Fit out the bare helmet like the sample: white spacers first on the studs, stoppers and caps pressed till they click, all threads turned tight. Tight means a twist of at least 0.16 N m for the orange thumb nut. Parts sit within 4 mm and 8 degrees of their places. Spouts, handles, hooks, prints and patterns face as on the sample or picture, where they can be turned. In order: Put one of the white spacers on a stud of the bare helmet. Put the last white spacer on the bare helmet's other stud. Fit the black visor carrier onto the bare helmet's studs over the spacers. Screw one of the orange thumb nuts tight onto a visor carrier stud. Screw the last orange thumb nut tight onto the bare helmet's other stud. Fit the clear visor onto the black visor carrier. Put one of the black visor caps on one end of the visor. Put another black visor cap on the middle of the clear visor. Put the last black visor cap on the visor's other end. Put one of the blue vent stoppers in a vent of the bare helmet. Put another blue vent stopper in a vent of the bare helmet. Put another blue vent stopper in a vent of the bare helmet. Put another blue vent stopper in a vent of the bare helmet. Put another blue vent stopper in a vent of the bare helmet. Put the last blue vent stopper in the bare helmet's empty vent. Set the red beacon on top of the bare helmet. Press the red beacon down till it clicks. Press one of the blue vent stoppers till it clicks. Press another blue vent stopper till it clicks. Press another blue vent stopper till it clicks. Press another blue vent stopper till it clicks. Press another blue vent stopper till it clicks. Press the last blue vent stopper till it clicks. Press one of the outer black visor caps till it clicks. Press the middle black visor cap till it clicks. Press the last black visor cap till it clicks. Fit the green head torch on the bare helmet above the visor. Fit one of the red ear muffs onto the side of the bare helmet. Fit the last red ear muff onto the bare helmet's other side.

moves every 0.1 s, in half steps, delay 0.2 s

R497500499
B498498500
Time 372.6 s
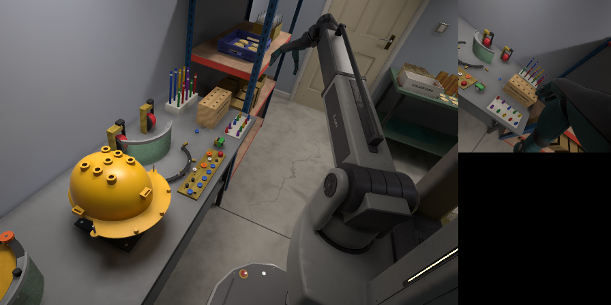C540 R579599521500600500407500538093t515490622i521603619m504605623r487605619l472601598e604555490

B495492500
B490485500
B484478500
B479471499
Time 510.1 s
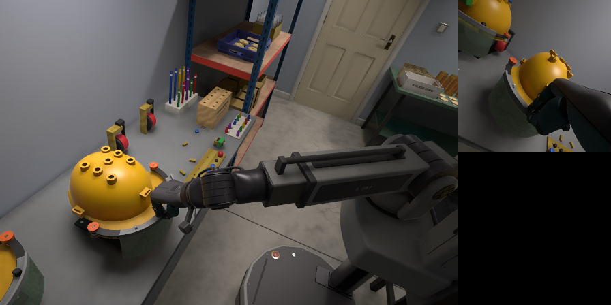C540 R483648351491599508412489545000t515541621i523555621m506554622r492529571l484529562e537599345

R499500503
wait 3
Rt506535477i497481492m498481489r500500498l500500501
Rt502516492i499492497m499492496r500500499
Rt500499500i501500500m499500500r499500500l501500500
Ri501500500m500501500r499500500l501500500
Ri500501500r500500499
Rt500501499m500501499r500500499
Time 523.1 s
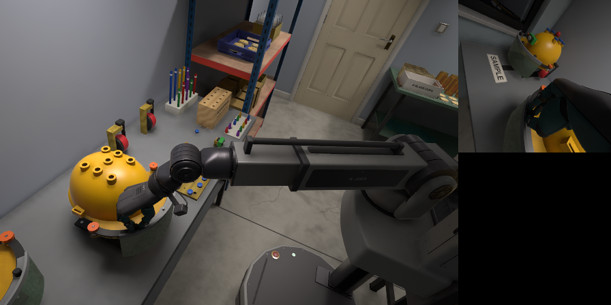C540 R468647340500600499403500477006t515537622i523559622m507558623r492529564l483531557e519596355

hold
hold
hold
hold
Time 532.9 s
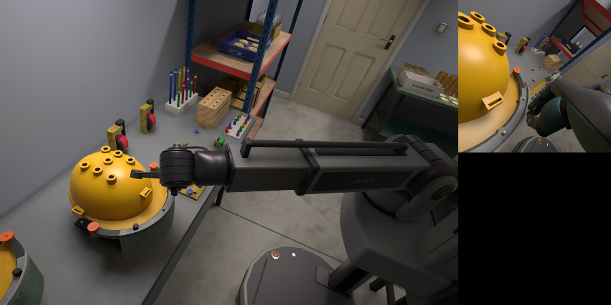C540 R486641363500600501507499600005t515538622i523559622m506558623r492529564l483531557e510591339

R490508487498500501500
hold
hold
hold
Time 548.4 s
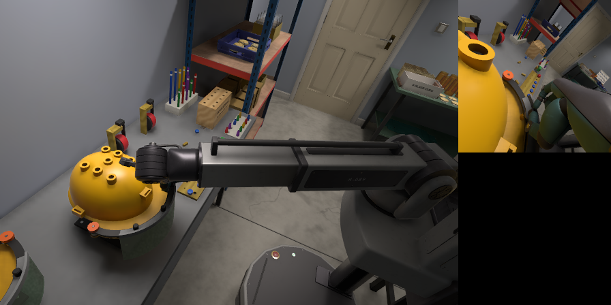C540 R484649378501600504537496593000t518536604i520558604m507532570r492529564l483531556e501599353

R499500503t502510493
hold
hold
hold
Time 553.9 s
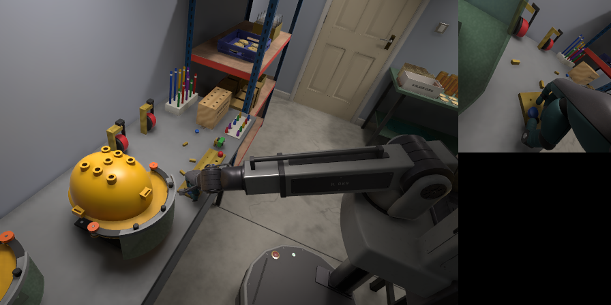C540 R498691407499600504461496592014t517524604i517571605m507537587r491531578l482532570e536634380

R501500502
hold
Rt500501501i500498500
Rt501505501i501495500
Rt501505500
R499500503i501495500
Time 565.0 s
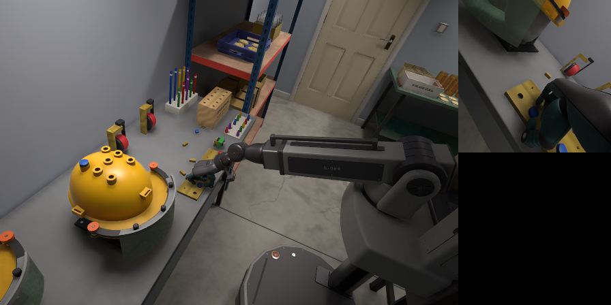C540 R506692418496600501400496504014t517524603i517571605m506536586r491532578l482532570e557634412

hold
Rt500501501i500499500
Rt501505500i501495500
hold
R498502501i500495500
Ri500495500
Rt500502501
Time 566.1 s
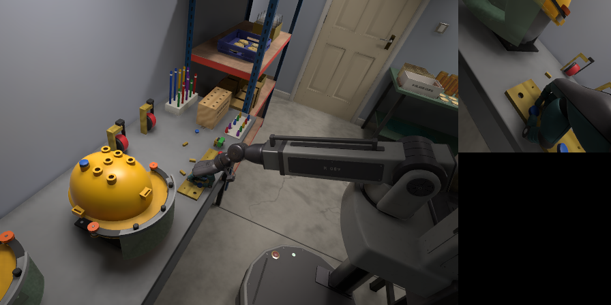C540 R506692418496600500400496504005t518530604i518563605m506536586r491532578l482532570e557634412

Ri501496498m500498496
Rt500504499i500495499m500498496r500499496l502499496
R498502501m500498496r500499496l501499496
Ri501494498m500499496r500499496l501499496
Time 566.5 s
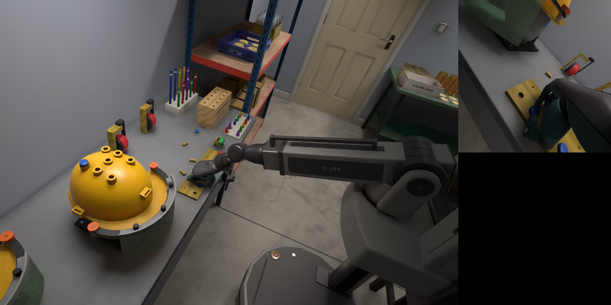C540 R506692418496600500400496504003t518531603i519563604m506534583r491531575l483531566e557634412

Rm500499496r500499496l501499496
Rm500499496r500499496l501500496
Rm500499496r500499496
Rm500499496r500499496
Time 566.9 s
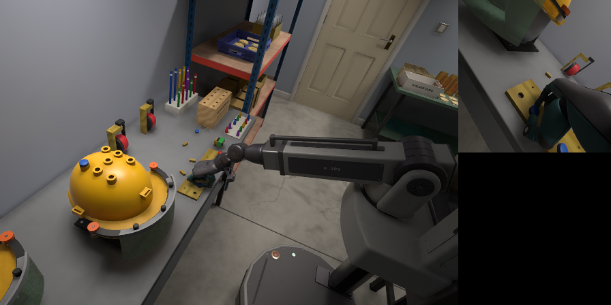C540 R506692418496600500400496504002t518531604i518563605m507533578r492529571l484530561e557634412

Rm500499496r500500496l500501498
Rm500500497r500500496
R498494501
R497484499m500501498r500500496
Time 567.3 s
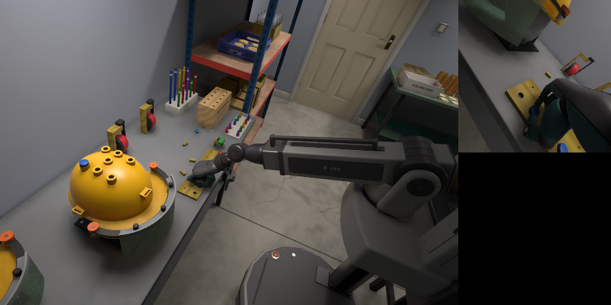C540 R506692418496600500400496504001t518531604i518563605m507532572r492529566l483531557e557634412

R489472497
R478460494
R463446489
R453432484
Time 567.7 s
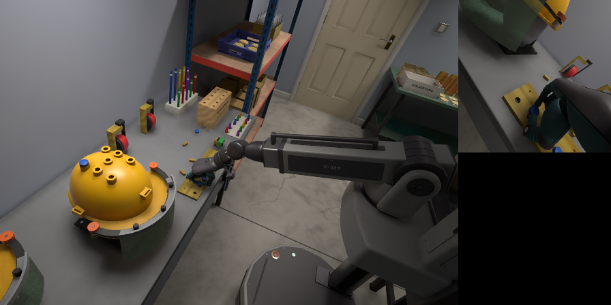C540 R504686417496600500400496503001t518531604i518563605m507532570r492529565l483531556e555629411

R446422479
R441418479498498501500
R441418479498496501500
R441418479500494500500
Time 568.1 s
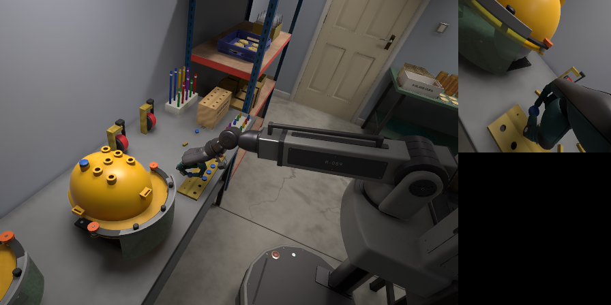C540 R492670413496600500400496503001t518531604i518563605m507533570r492529564l483531556e545615408

R438418478500492500500
R437418477498490501500
R437420477498490501500
R437422477498490501500
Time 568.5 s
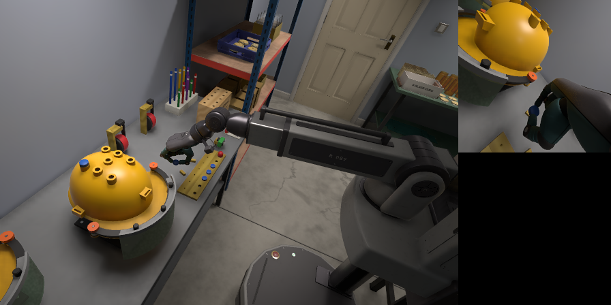C540 R479651407496600500400496497001t518531604i518563605m507533570r492529564l483531556e532601405

R435424473498490501500
R433426472500490500500
R430430472501490502500t501504497i501495498
R427436467499490503500
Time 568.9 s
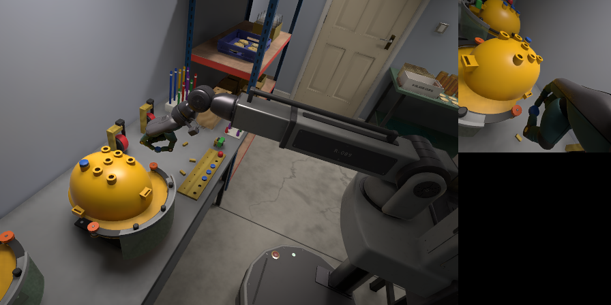C540 R465634401497600500401497489001t518531604i518563605m507533570r492529564l483531556e518586403

R425452463498490501500
R420466459498490501500
R424488459498492501500
R434504463500492500500
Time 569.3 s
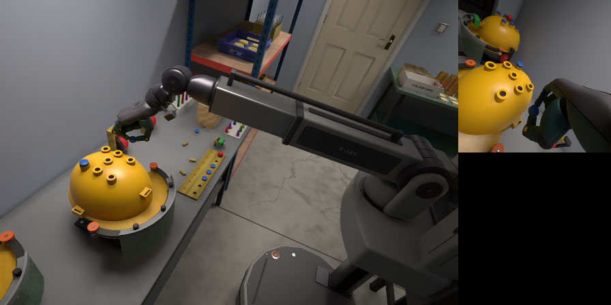C540 R448623393496600499402496482001t519531604i519563605m507533570r492529564l483531556e500577398

R450510474
R468510482499496503500
R486506492
hold
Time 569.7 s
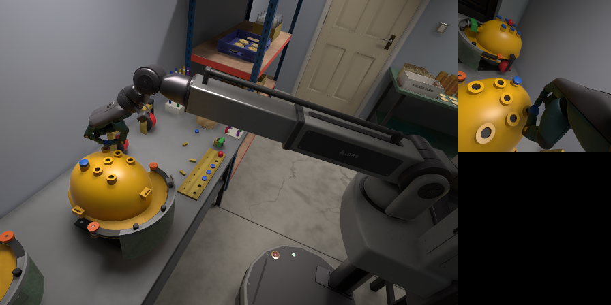C540 R436624386496600499403496477001t519531604i519563605m507533570r492529564l483531556e489578393

hold
hold
hold
hold
hold
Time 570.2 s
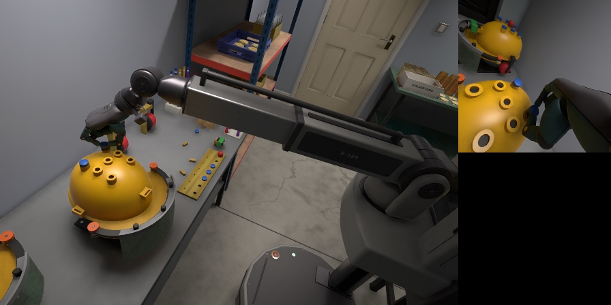C540 R436624385496600499403495477001t519531604i519563605m507533570r492529564l483531556e489578393

R502498503
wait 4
R502502503
R502506503
R500506504
R500506504
R501506502
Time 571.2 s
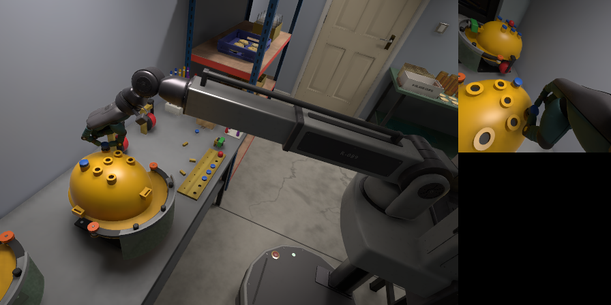C540 R436625386496600499403495477001t519531604i519563605m507533570r492529564l483531556e489579394

R501506502
R499506503t498503497
R499506503
R501502502
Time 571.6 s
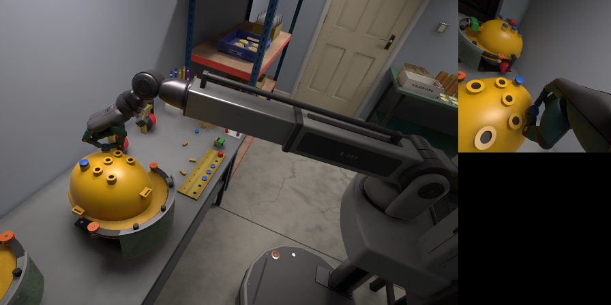C540 R436627386496600499403495477001t519532604i519563605m507533570r492529564l483531556e489580394

R499498503
R499498503
hold
hold
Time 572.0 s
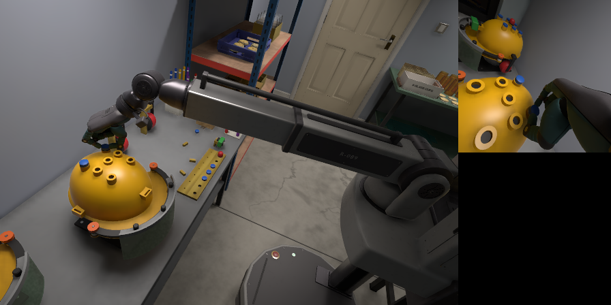C540 R436627386496600499403495477001t518532604i519564605m507533570r492529564l483531556e489580394

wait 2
Rt500502499i500497499r500500499
Rt500501500i500499500r500500499l500500501
Rt500499500i500501500r499500500l500500499
Rr499500500l501500500
R501500502t500498500i500501500r500500499l501500500
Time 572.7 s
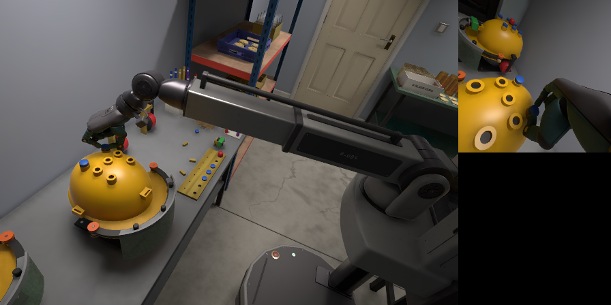C540 R436627386495600499403495477002t518531604i518564606m507533570r492529565l483531556e489580394

Ri500501500r501500500l500500501
Rt499495501i499505500
Rt499494501i499506500m500501508r500500504l500500502
Rt499496500m500502509r499502509l500500506
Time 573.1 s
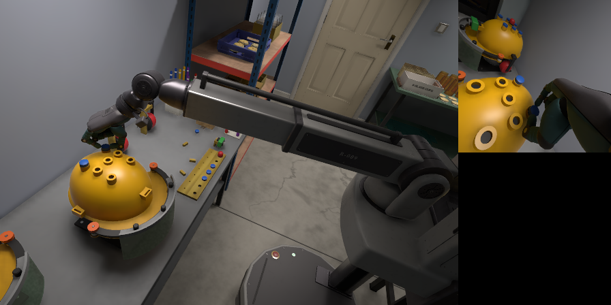C540 R436627386495600499403495477005t518529604i518566606m507533570r492529565l483531556e489580393

Rm500502509l500500510
Rm500503508r499502508l499501508
Rm500502507l499501507
R499494503r500501503l499501504
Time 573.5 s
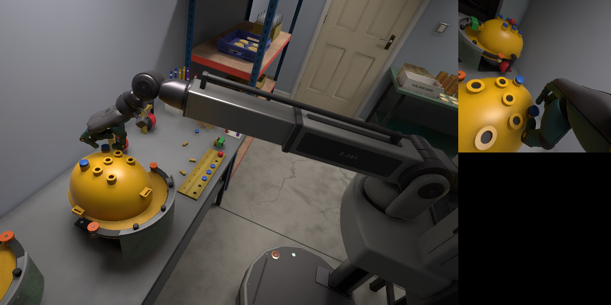C540 R436627386496600499403495477013t517524604i517572606m507534580r492530573l483531564e489580393

R499482503m500501503l500501504
R506474506
R518474510
R536482521
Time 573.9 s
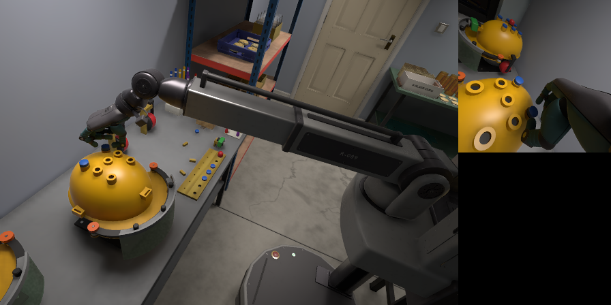C540 R436624386495600499403495477014t517524604i517572606m507536586r491531578l482532569e490577394

R558494535
R576506546
R586522551
R586538551
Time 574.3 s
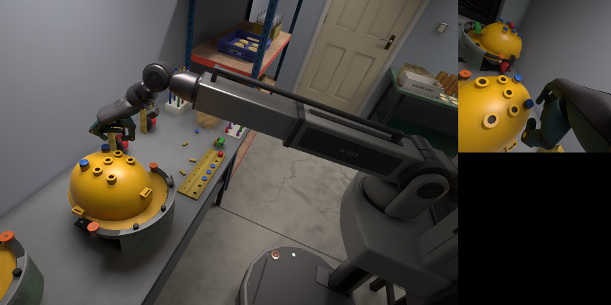C540 R446622391495600499403495477014t517524604i517572606m507537586r491532578l482532570e501576399

R583550551
R579560551
R572568548
R566574545
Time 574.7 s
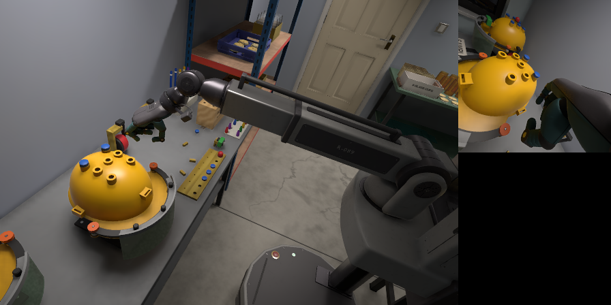C540 R465631402495600499403495477014t517524604i517572606m507537586r491532578l482532570e520586408

R563578544
R562582542
R559584542
R558584540
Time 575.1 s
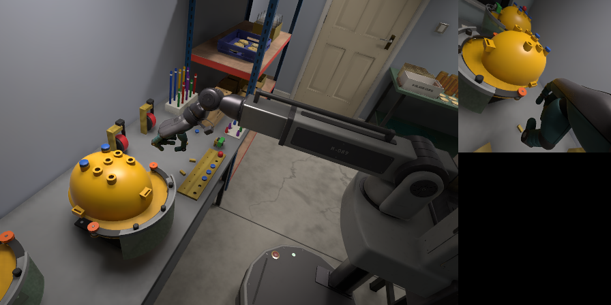C540 R480648412495600499403495477014t517524604i517572606m507537587r491532578l482532570e533600415

R560584539501500497500
R560582539
R562582538
R562576538
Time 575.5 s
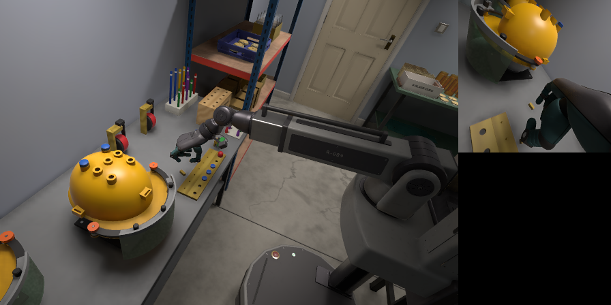C540 R493666420495600499403495477014t517524604i517572606m507537587r491532578l482532570e545615422

R559568537
R551554531
R536536521
R522522513
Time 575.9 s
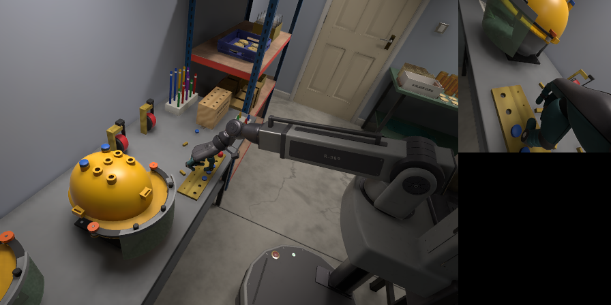C540 R506683428495600499403495477014t517524604i517572606m507537587r491532578l482532570e556627427

hold
R501502502
hold
hold
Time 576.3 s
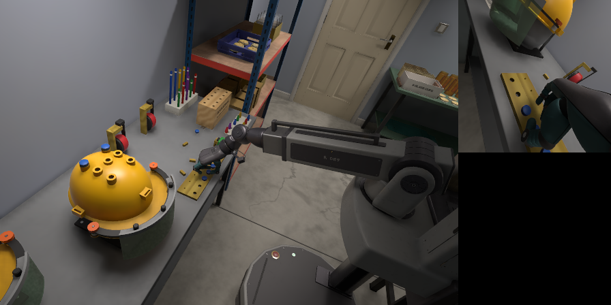C540 R511687430496600499403495477014t517524604i517572606m507537587r491532578l482532570e558629428

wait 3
R498502501
hold
R498500501
hold
hold
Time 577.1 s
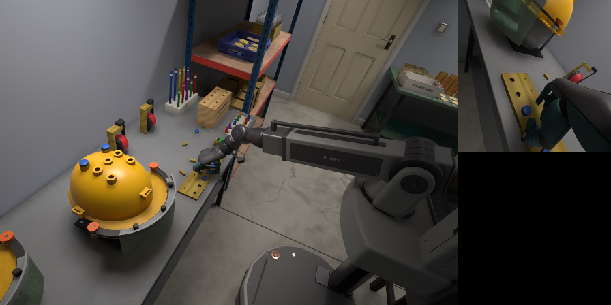C540 R510687430496600499403496477014t517524604i517572606m507537587r491532578l482532570e558629428

R497506495
R494514490
R495518491
R496520493
R498520497
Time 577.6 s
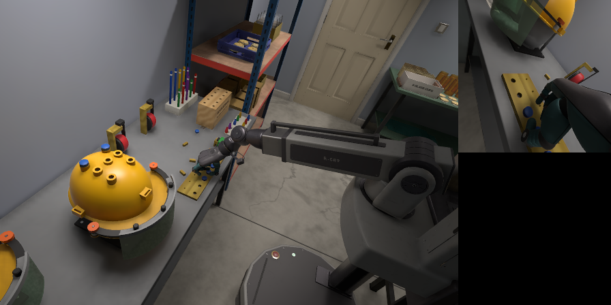C540 R510689429496600499403496477014t517524604i517572606m507537587r491532578l482532570e557631427

R500520500
hold
R498506501i500499500
hold
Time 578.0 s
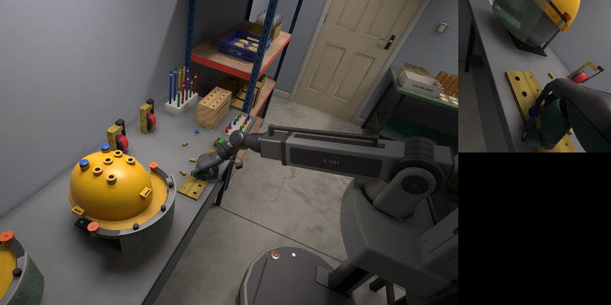C540 R510692428496600499403496477014t517525604i517572605m507537587r491532578l482532570e557634427

hold
R498504501t500503500i500497500
Rt500505501i500495500
R498502501
Ri501495500
Rt501502500i501495499
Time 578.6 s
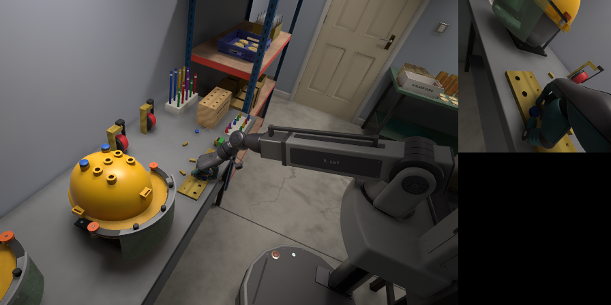C540 R510692428496600499403496477009t517528604i517568605m507537587r491532578l482532570e557634427

Ri501495499
Rt500502500i500495499
Rt500499500i500499500
Rt500502499i500498499m500499498r500499498l501500499
Rt501504498i501496498m500498496r500499496l501499496
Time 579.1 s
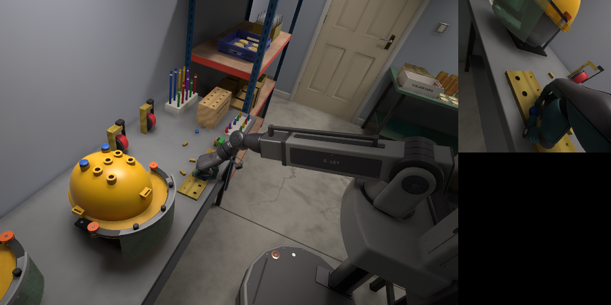C540 R510692428496600499403496477005t517529604i518563605m507537587r491532578l482532570e557634427

Rm500498496l502499496
Rt501504499i501495498m500498496r500499496l502499496
Rt500504499m500498496r500499496l501500496
Rm500499496r500499496l501499496
